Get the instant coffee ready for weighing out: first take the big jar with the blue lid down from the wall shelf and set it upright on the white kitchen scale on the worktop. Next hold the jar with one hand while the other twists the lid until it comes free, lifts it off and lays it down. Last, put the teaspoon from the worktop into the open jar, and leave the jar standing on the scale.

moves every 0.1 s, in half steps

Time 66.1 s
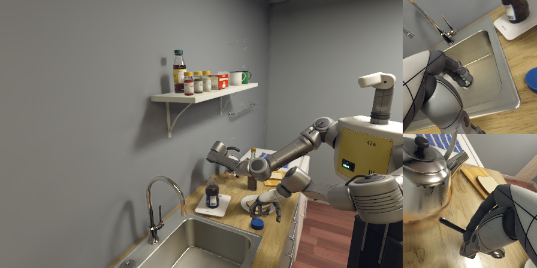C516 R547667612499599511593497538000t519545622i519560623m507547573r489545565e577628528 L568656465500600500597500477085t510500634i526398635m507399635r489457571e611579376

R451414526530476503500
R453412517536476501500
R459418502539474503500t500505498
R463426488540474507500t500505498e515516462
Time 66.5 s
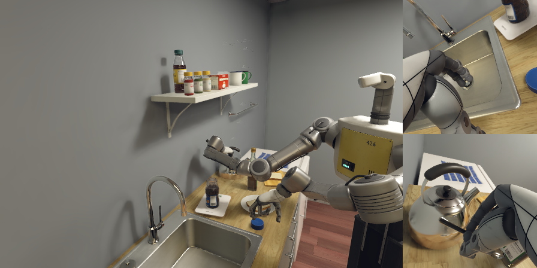C516 R537649616493593535584487552000t519545622i519560623m507547573r489545565e577628526 L568656465500600500597500478085t510500634i526398635m507399635r489457571e611578376

R466434477538474509500t500505498e521522454
R469440468537474512500t500505498e528528454
R472448456536474514500t500505498
R473452448534472517500t500505498
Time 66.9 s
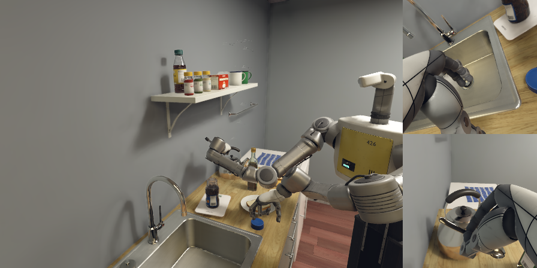C516 R528637609477580555574478563000t519545622i519560623m507547573r489545565e583633515 L568656465500600500597500477085t510500634i526398635m507399635r489457571e611578376

R475458441529470518500t500505498i501496499
R475462434525468521500t500505497
R477468425522466525500t500505497e558550470
R480474420517466526500t499505498e563562495
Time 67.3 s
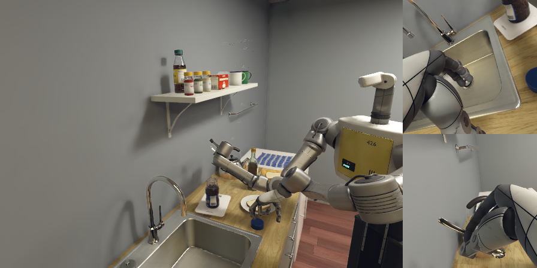C516 R521628595451564559561477576000t519545622i520560623m507547573r489545565e594643506 L568656465500600500597500478085t510500634i526398635m507399635r489457571e611578376

R478480415510464526500t499505498e562562510
R477484411504462526500t499506498e556554518
R475488405499462525500t499506497e552548526
R474492403497462524500t499506497e544542533
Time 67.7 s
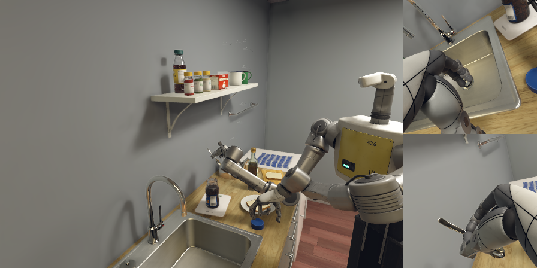C516 R514625575426551544542485589000t519545623i520559623m507547573r489545565e607655509 L568656465500600500597500478085t510500634i526398635m507399635r489457571e611578376

R474496401492462521500t499505497e535534537
R472500402488462516500t499505497e526528542
R473502406487464512500t499506497e515520548
R474506410488466510500t499506497e505514551
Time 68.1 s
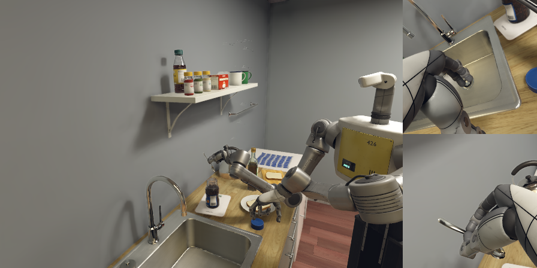C516 R507625553412543519518495598000t519545622i520559623m507547573r489545565e613661517 L568656465500600500597500477085t510500634i526398635m507399635r489457571e611578376

R479506425490472507500t499506498e499508544
R485502446492480502500t499505498e496502533
R494500473496488501500t499505498e493500519
R500498492498496501500t499505498e496498508
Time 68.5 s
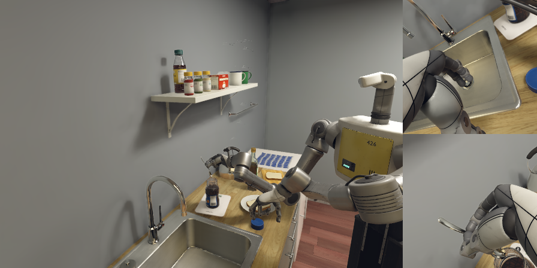C516 R504626542409541506506500600000t519545623i520559623m507547573r489545565e613662524 L568656465500600500597500477085t510500634i526398635m507399635r489457571e611578376

Rt499505498
Rt499505498
Rt499505498
Rt499505498
R503496503t499505498
